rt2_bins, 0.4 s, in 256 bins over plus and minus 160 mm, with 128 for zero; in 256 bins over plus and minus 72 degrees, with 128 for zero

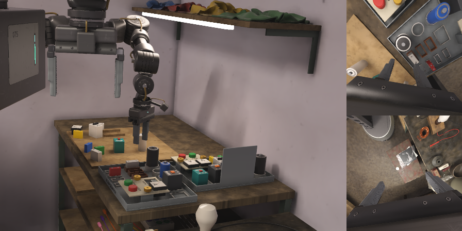R 461 -477 448, 0 0 -100, 97 26 0, 110. L 460 265 121, 0 0 -100, -37 -93 0, 51. Camera 699 -1308 628, -8 97 -25, 99 9 7

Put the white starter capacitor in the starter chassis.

0 128 128 128 128 128 128 0 119 212 128 128 128 143 136
